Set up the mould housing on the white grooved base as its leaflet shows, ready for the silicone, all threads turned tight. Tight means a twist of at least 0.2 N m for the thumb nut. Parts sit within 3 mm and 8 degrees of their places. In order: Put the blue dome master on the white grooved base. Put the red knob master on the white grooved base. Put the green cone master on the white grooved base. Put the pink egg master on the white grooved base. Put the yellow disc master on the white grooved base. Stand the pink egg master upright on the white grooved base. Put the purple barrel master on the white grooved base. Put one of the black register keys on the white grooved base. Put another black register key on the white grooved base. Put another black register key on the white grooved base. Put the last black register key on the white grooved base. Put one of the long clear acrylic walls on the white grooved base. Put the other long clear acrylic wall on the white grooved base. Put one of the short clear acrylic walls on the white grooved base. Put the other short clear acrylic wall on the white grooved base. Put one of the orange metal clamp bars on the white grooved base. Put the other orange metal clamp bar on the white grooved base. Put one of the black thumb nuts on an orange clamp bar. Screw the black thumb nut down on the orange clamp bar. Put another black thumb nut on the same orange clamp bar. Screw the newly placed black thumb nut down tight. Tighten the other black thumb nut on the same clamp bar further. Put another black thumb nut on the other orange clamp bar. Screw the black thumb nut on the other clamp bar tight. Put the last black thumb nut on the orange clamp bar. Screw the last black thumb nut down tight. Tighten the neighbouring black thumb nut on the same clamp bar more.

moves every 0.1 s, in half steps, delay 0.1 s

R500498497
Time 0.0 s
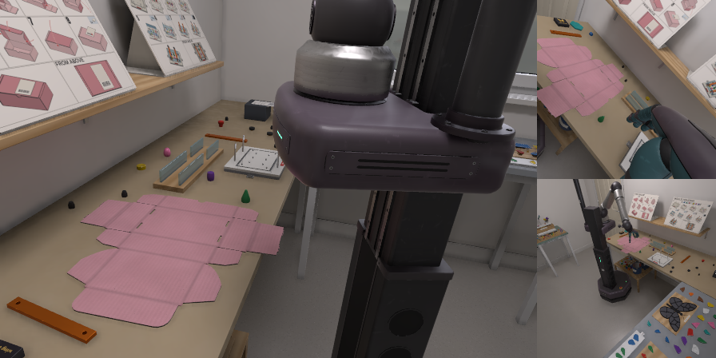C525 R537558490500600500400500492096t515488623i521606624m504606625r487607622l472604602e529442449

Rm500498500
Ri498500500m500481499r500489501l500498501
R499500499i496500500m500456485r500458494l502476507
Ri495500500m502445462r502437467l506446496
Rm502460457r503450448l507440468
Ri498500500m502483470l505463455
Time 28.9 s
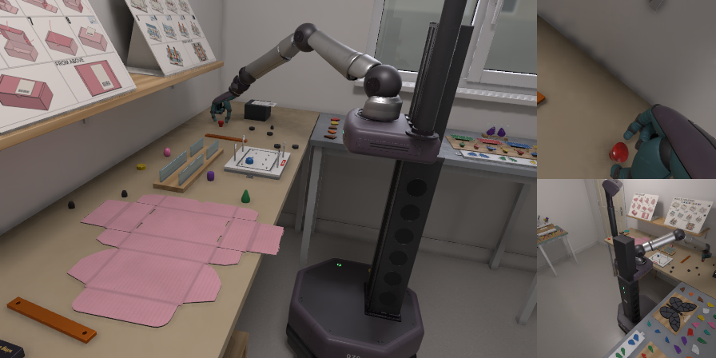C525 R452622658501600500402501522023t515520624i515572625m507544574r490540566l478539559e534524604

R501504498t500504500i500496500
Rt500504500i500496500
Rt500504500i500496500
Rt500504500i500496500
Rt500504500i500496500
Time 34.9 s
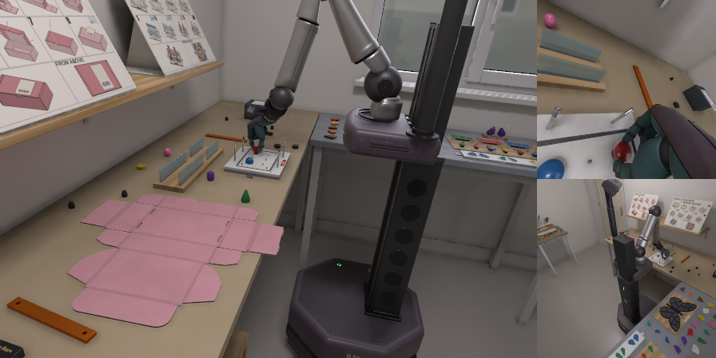C525 R494618567504600502440500580015t514526624i515566626m507545562r490543556l478541551e536482550

Rt501489500i500512500m500499507r501497503l501497503
Rt501493500i500508500m499499508r500499505l501498505
Rm499500506r500499504l501499503
Rm500500505r500501505l500500502
Rm500500503r500499505l500500502
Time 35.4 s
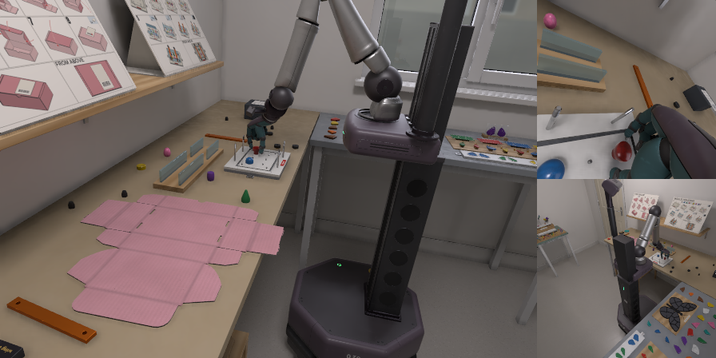C525 R494618567504600502440500580031t515515624i515579626m506544571r490541561l478539555e536482550

Rm500500502
R502498501r500500502l501500502
R503488499r500500501l501500502
R503472499
R501456485499498502500l500500502
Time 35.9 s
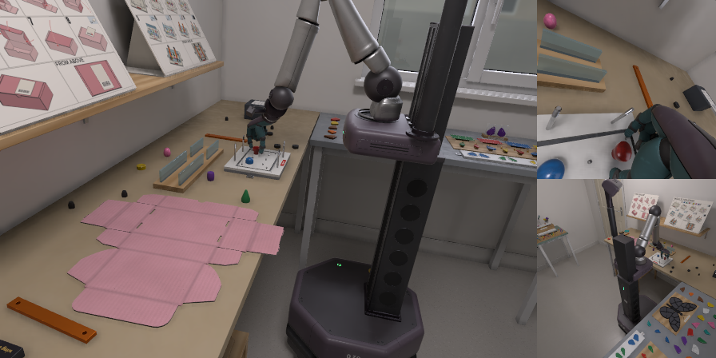C525 R494618567504600502440500580031t515515624i515579626m506543574r490541566l479539558e536482550

R500448457498496504500l500500501
R497454422495494506500
R497468393495494506500
R495484374494492508500
R496494365494492508500
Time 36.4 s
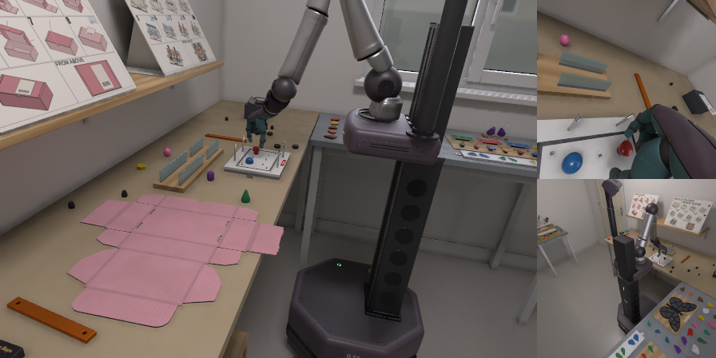C525 R494609557501600501438500578031t515515624i515579626m506543574r490540566l479539559e544476545

R496498360494492508500
R496500360494492508500
R496500360492492507500
R495500362492492507500
R495500362492492507500
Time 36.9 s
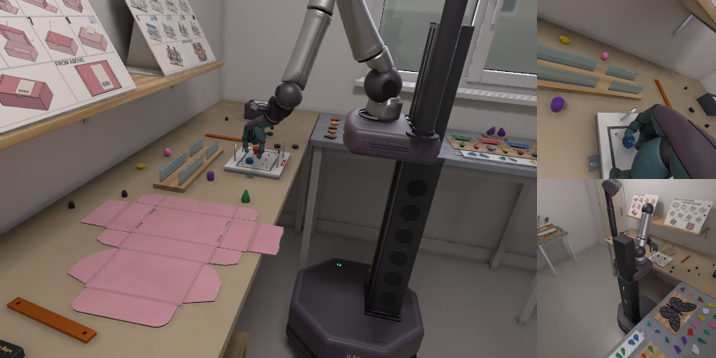C525 R492609525495600496433500574031t515515624i515579626m506543574r490540566l479539559e541478534

R495500362492492507500
R496502365494492508500
R497504370494492508500
R498510382495492506500
R497518402493494505500
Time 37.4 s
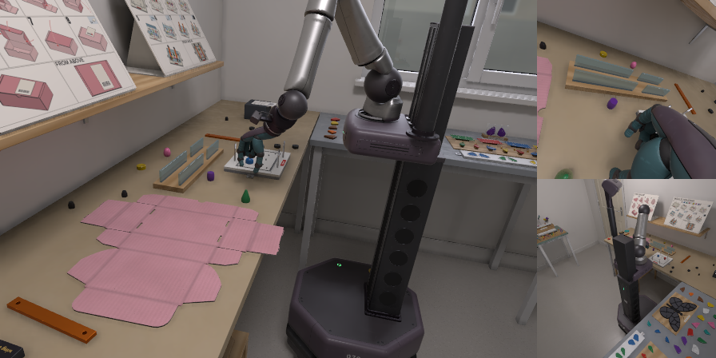C525 R490609499491599491429500571031t515515624i515579626m506543574r490540566l479539559e537482525

R497526427494494503500
R499532454
R501528476
hold
R503506499499500502500
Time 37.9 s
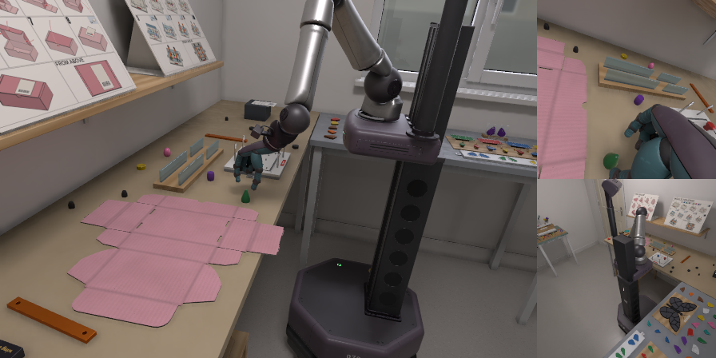C525 R489615483489599488427500568031t515515624i515579626m506543574r490540566l479539559e532490516

hold
hold
hold
R504512502t500505500i500494500
R504526502
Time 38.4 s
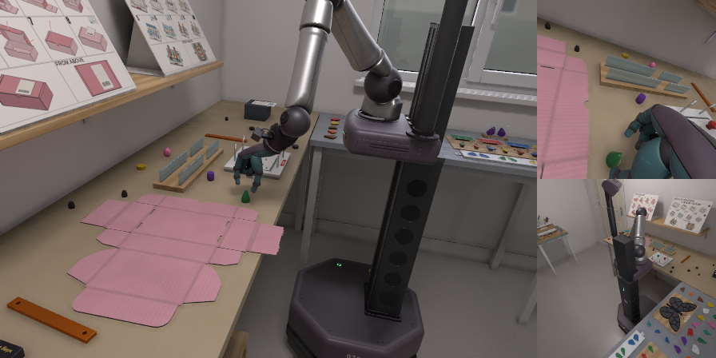C525 R489616483488599487427500568031t515515624i515578626m506543574r490540566l479539559e532490516

R504540502t500505500i500494500
R504542502t500504500i500494500
R504538502t500504500i500494500
R502530501t500504500i500493500
R502518501t500504500i500493500
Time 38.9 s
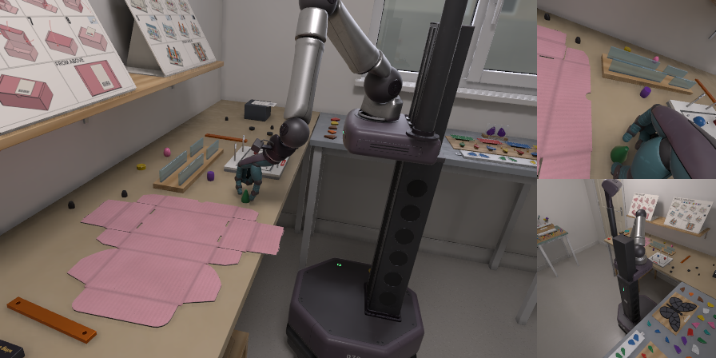C525 R490624483488599487427500568018t515523625i515568626m506543574r490540566l479539559e528496512

R502510501t500505500i501493500
Rt500505500i501493500
Rt500502500i500496499
Rt500506498i501493497m500500499r500500499l500500499
Rt500510497i501489496m500500497r500500497l501500497
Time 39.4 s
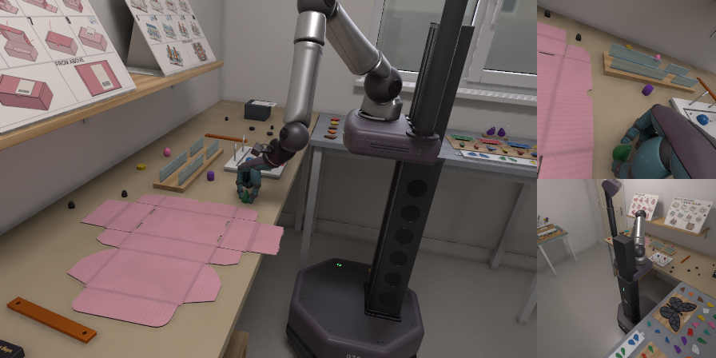C525 R490625483488599487427500568013t515525625i515562626m506543574r490540566l479539559e528497512

Rt501512497i502488496
Rt501512497m500500497r500500497l501501497
R503490504m500500497r500500497
R503472508m500500497r500500497l500500498
R502454526m500500497r500500497l500500498
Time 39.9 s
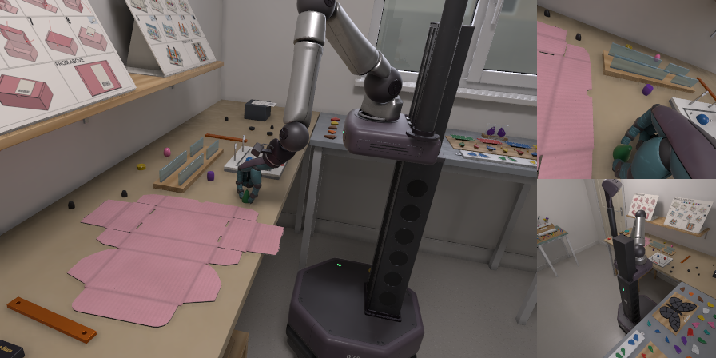C525 R490624483488599487427500568012t515526624i516562625m506544569r490540561l479540555e528496512

R503446555
R504450588m500500497r500501497l500501498
R505460617
R505470633m500500497l500501498
R505476642r500501498
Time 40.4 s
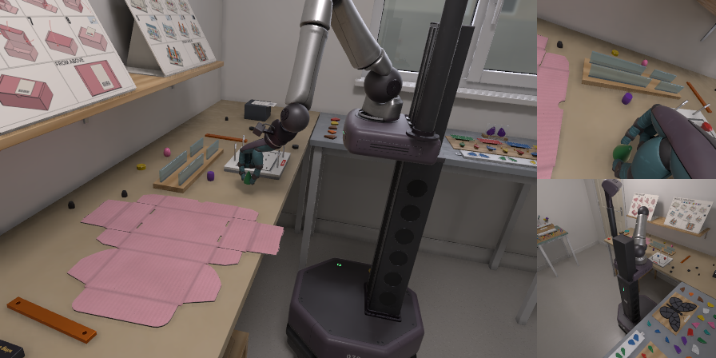C525 R490615501488598487427500568012t515526624i516562625m506544565r490541558l478541552e535485524

R506480645
R506480645m500501499r499501499l500501499
R506482645
R506480645
R507484643
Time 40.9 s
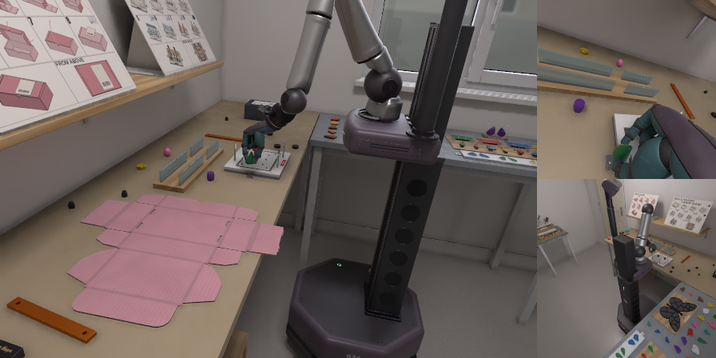C525 R491612528488598487427500568012t515526624i516562625m507545563r490542556l478542551e540479535

R507488639
R506502623
R507520600
R505534568
R504540536
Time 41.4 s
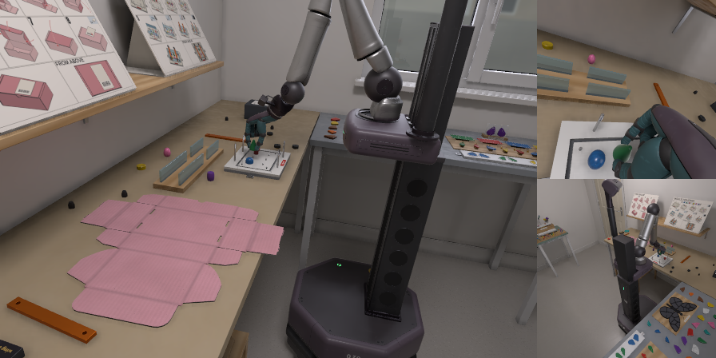C525 R492613555489599487427500568012t515526624i516562625m507545563r490542556l478542551e542478552

R503534513
hold
R502508501
hold
hold
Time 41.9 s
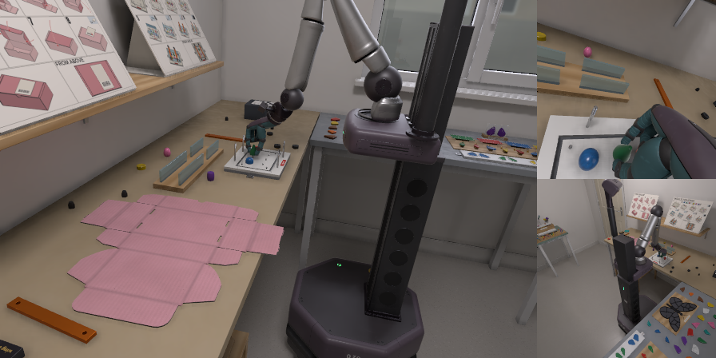C525 R492617556488599487427500568012t515526624i516562625m507545563r490542556l478542551e538481555

hold
R502504501
R502508501
R502512501
R502512501
R502512501
R503512499
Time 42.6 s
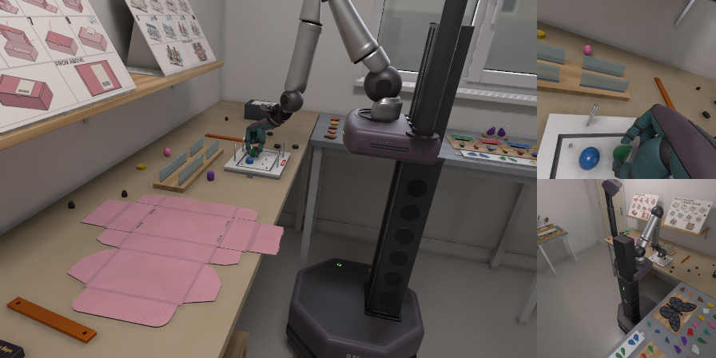C525 R492619557488599487427500568012t515526624i516562625m507545563r490542556l478542551e536483555

R502510501
R502506501
hold
hold
Rt501509498i501492498r500501500
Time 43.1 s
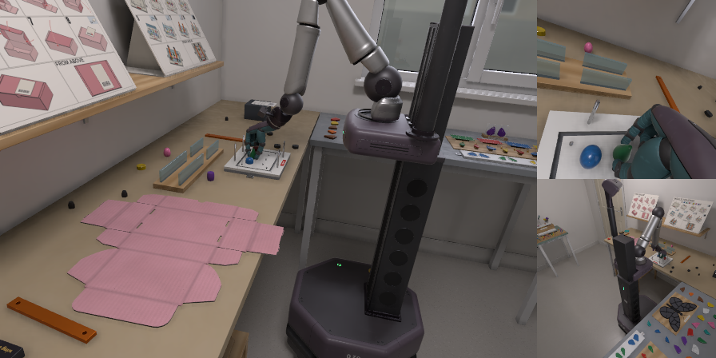C525 R492621556488599487427500568012t516526624i516562625m507545563r490542556l478542551e534485556

Rt500503499i500497499
Rt500499500i500501500r500499500
Rt500497500i500503500r500499500
Rt500495500i500505500
Rt500485500i500519500m500498503r500500503l500498504
Ri500521499m500499506r500499504l500499503
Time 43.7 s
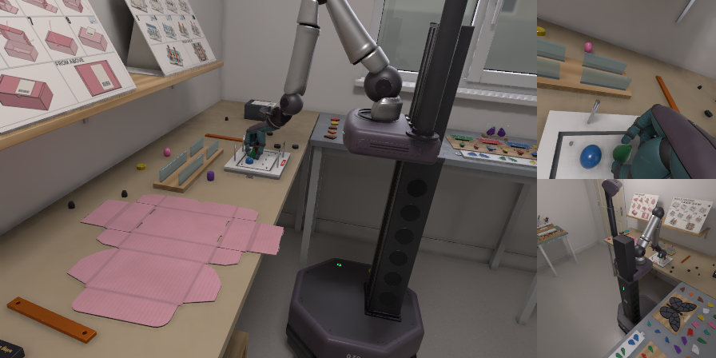C525 R492621556488599487427500568017t516523624i516565625m507545563r490542556l478542551e534485556

Rt500489500i500519499m500498507r500499507l501498506
Rt499500500i499506499m500500506l501500503
Rt499504500i499497500m500500505r500500504l500500503
Ri500494501r500500502l500500502
Rt500504500i500495501r500500502
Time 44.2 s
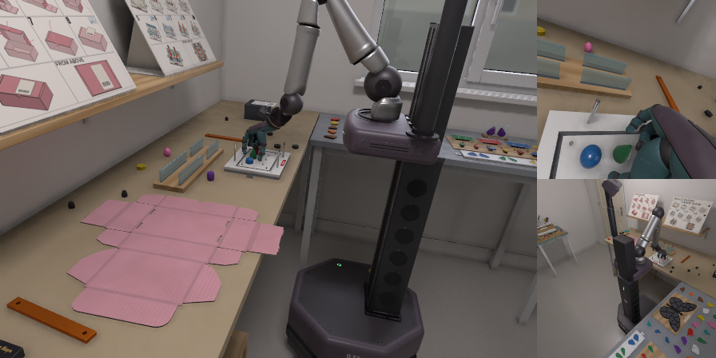C525 R492621556488599487427500568036t515512624i515583625m507543573r490540564l478540557e534485556

hold
Rr500500501l501500501
hold
Rl500499501
R502496501l500499501
R502482501
R500464500t500499500
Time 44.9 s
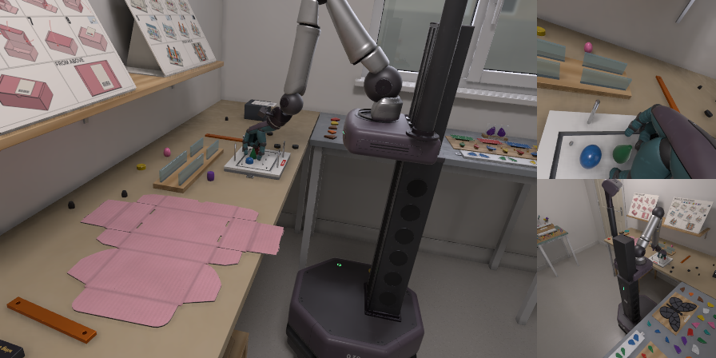C525 R492621556488599487427500568031t515515624i515580626m507543574r490540566l478539560e534484556

R496442500506494497500
R485430499512486490500
R464434500520478483500
R443446497524474481500
R426464495528472481500
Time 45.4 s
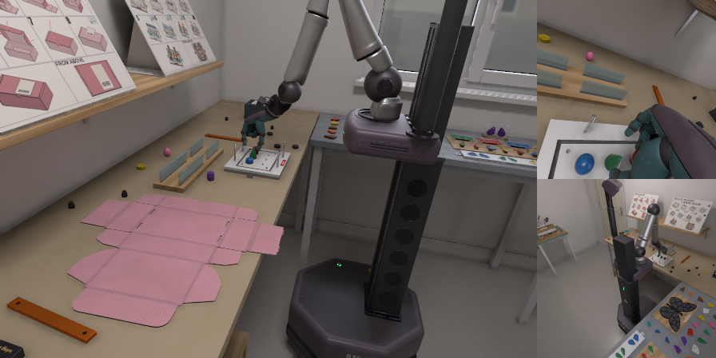C525 R490611557493600493423500564032t515514624i515580626m507543574r490540566l478539560e543476548

R417476495530470482500e481514423
R415486494532468481500e469524448
R414492496532468481500e460530473
R416496497533468483500
R417500495532468485500
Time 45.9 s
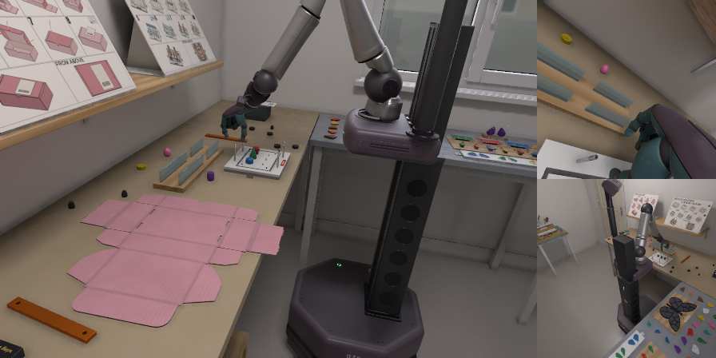C525 R473606557507599514411500546032t515514624i515580626m507543574r490540566l478539560e540478534

R418500498534468486500
R419500496535470489500m500500501
R418500498536470492500
R419500496535470493500
R418502498537468494500
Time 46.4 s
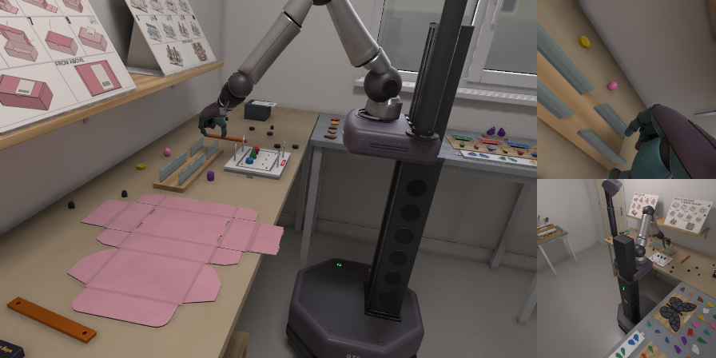C525 R455606557511591539403500525032t515514624i515580626m507543574r490540566l478539560e531486532

R413502498534470495500
R401504500528476499500e451562486
R385506501518484500500e446572499
R379514503e442582513
R384526503
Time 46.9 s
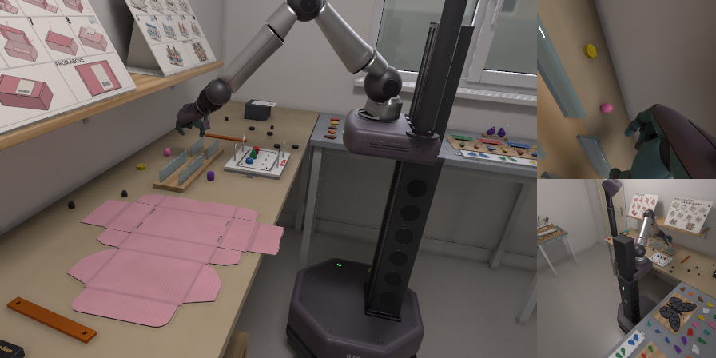C525 R433606557504579561400500506032t515514624i515580626m506543574r490540566l478539560e519501530

R406538503
R430548504
R458548503
R478542502
R493526501
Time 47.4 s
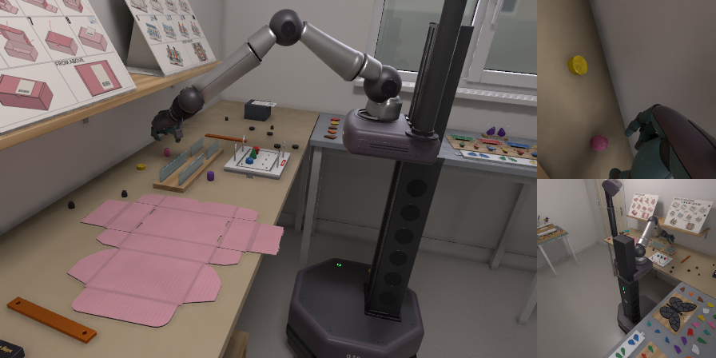C525 R416614557504579561400500505032t515514624i515580626m506543574r490540566l478539560e511515534

hold
hold
hold
R502510501t500505500i500495500
R502520501
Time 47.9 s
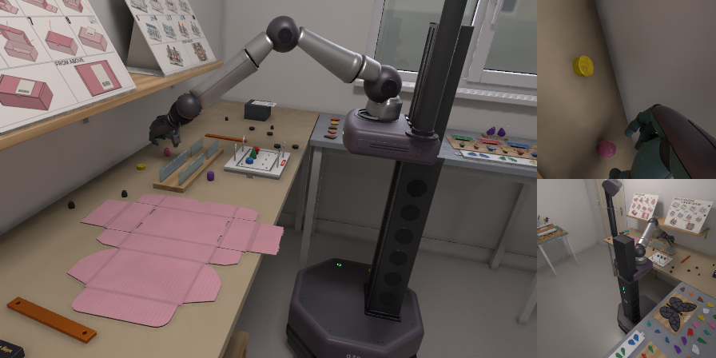C525 R415617557503579561400500505032t515514624i515580626m506543574r490540566l478539560e509518534

R503530499i500494500
R504532500t500504500i500494500
R504528500500500500500t500504500i500494500
R504522502i500494500
R502514501t500504500i500494500
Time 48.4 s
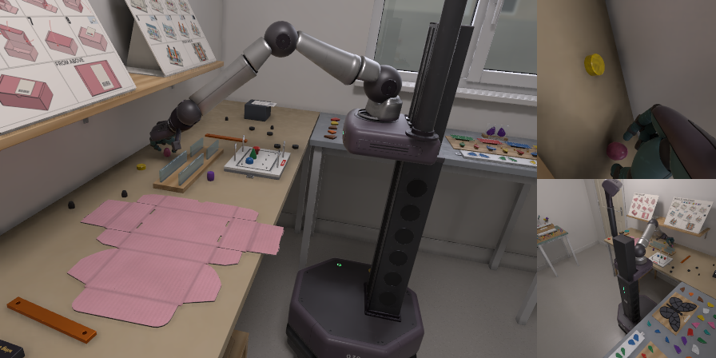C525 R415624557503579561400500505020t515521624i515570626m507543574r490540566l478539560e508523533

Rt500504500i500494500
R502502501t500504500i500494500
Rt500504500i501493500
Rt500501500i501495500
Rt500504499i501495498m500500499l500500499
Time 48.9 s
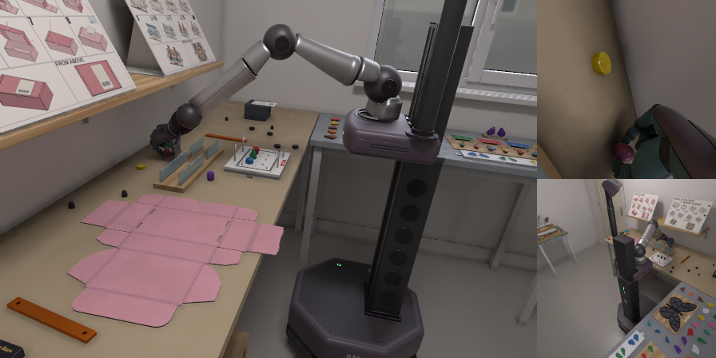C525 R415625557503579561400500505013t515525625i515563626m507543574r490540566l478539560e508524533

Rt501509498i501491497m500500497r500500498l501501498
Rt501513497i501489496r500500497l501500497
R505490503m500500497r500500497l501501497
R507472504500498500500t501513497i502489497m500500497r500500497e506478497
R519450507500494500500m500500497r500500497l500500498
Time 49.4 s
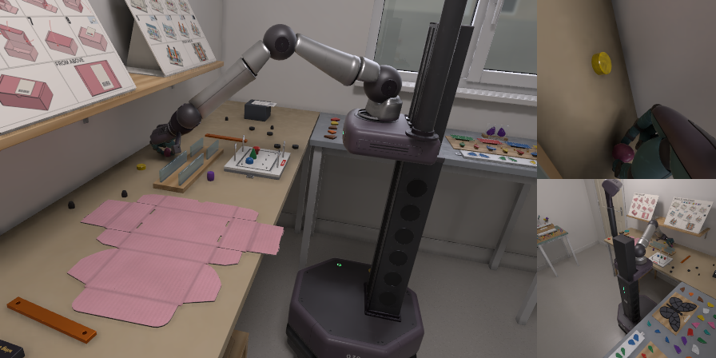C525 R415625557503579561400500505012t515526624i515561625m507543572r490540563l479539557e508524533

R537428515500490500500m500500497r500500497l500500498
R564422520500486500500
R592422518500482500500m500500497r500501497l500501498
R616436511500480500500
R632452501500478500500t502512497m500500497r500501498l500501498
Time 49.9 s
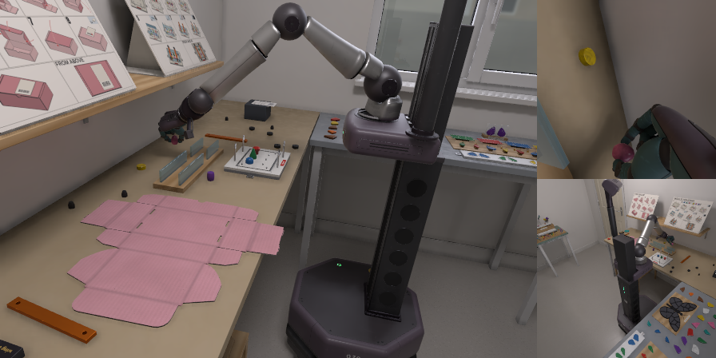C525 R423612560498579561400500498011t515526624i516561626m507543567r490540559l479540554e515507532

R641472497501480498500
R646486492499480497500m500501498r500501498l500501498
R647494490499480497500
R646498488498480499500
R643500484500478500500i501488496m500501499r499501499
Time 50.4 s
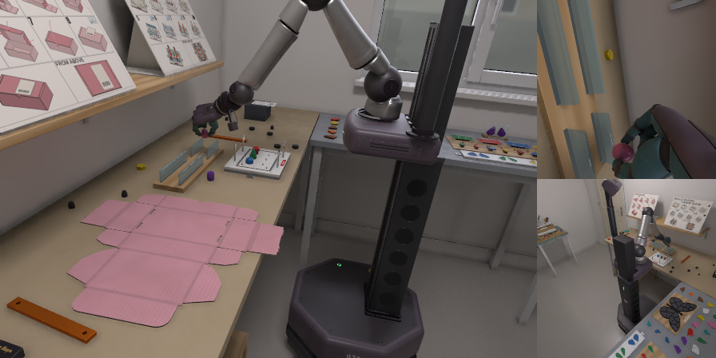C525 R451606559489579561402500482012t516526624i516562626m507544564r490542556l478542551e530488530

R644500482500478500500
R643500484500478500500
R643500484500480500500
R639506484500480500500e530480529
R633514486500480500500e511492526
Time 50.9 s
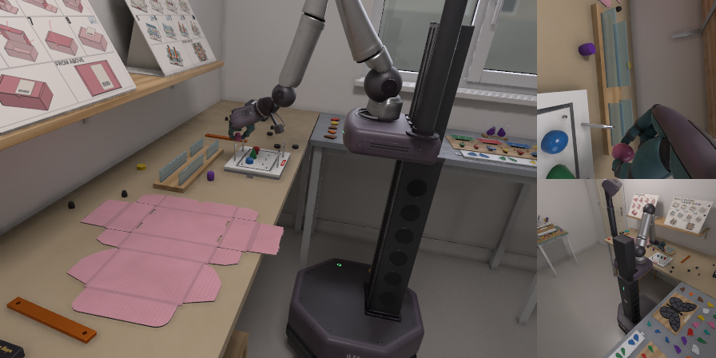C525 R480606555480579558406500467012t516526624i515561626m507545563r489542556l478542551e540478539

R615528487498482499500
R589542490498484499500
R557550494
R530550498501494498500
R513536500
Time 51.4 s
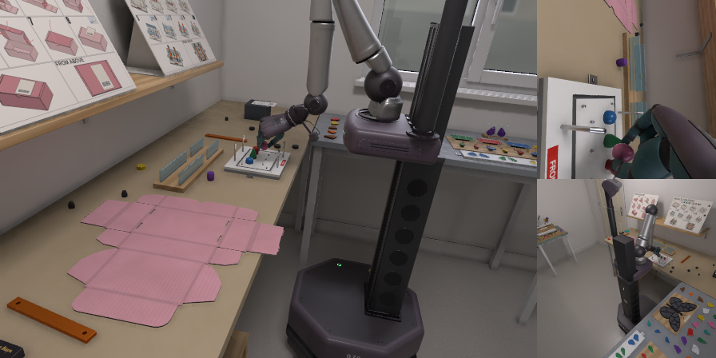C525 R503613552472579555410500455012t516526624i515561626m507545563r489542556l478542551e533484543

R505520503500498500500
hold
hold
R502500501
hold
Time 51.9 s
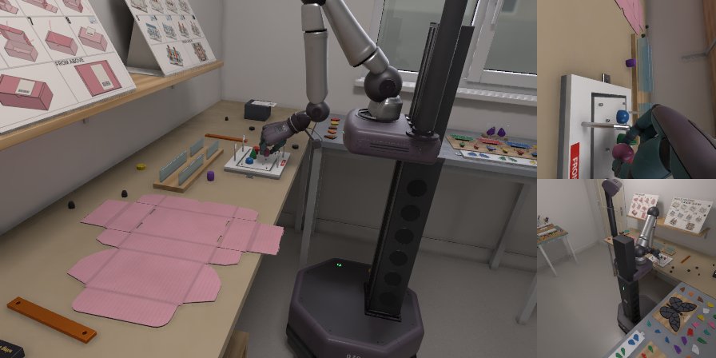C525 R504617552472579555411500454012t516526624i515561626m507545563r489542556l478542551e530487543

hold
R502504501
R503510499
R503512499
R502512501
R502512501
R502512501
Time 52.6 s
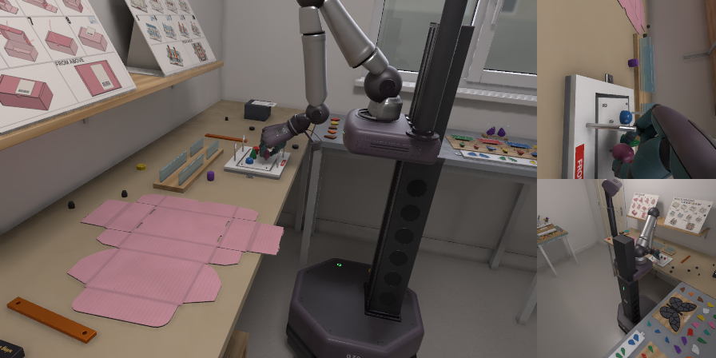C525 R504618552472579555411500454012t516526624i515561626m507545563r489542556l478542551e527489543

R502510501
R502506501
hold
R502500501
hold
